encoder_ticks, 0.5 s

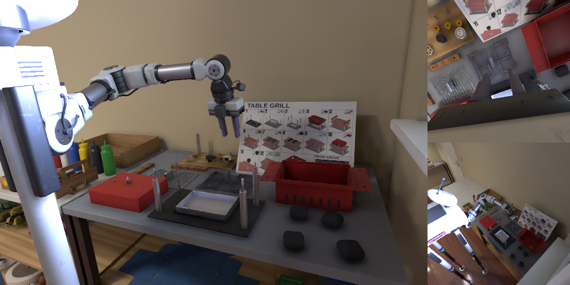R joints -20 104 84 106 88 88 103, 687 -281 201, 24 -5 -97, -17 -99 1, 38. Torso joints 623. Base. Camera -128 -604 423, 87 41 -28, 41 -91 -6
1820,3235,3001,3251,3052,3053,3218,38,623,0,0,2048

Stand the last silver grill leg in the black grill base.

1713,3196,3016,3165,3086,3033,3377,38,623,0,0,2048
